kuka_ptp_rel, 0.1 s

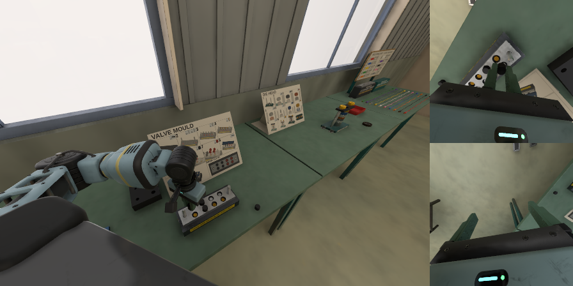R joints 140 75 -92 114 -67 115 -135, 344 -392 401, 0 0 -100, 0 100 0, 110. L joints 77 50 -73 127 72 -97 64, 356 203 118, 0 1 -100, 16 99 1, 18. Torso joints 484. Base. Head 20 38. Camera 138 29 599, 74 27 -61, 34 -94 0

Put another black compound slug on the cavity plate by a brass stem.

L: PTP_REL {A1 -0.86, A2 -0.24, A3 -0.50, A4 -0.67, A5 -1.14, A6 1.04, A7 -0.57}
L: GRIP(1.2)
